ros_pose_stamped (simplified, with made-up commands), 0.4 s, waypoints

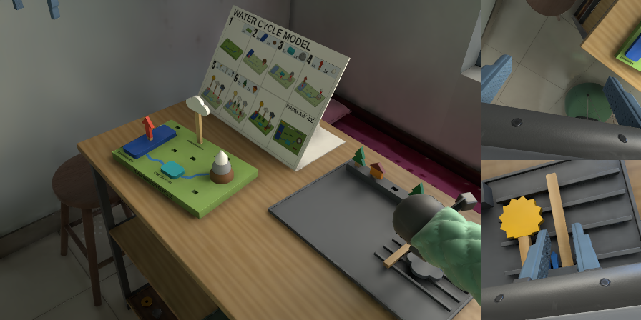R 869 -487 40, 58 -25 -78, -39 -92 0, 27. L 876 521 337, 0 0 -100, 0 -100 0, 110. Camera 123 -431 776, 69 36 -63, 47 -88 0
right_pose: {position: {x: 0.8694, y: -0.4867, z: 0.0400}, orientation: {x: 0.924, y: -0.187, z: 0.326, w: 0.067}}
right_gripper: {position: 0.0266}
left_pose: {position: {x: 0.8758, y: 0.5213, z: 0.3365}, orientation: {x: -1.000, y: 0.000, z: 0.001, w: 0.001}}
left_gripper: {position: 0.1100}

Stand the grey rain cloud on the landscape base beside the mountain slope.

right_pose: {position: {x: 0.8715, y: -0.4878, z: 0.0303}, orientation: {x: 0.924, y: -0.188, z: 0.325, w: 0.067}}
right_gripper: {position: 0.0066}
left_pose: {position: {x: 0.8749, y: 0.5218, z: 0.3371}, orientation: {x: -1.000, y: 0.000, z: 0.001, w: 0.001}}
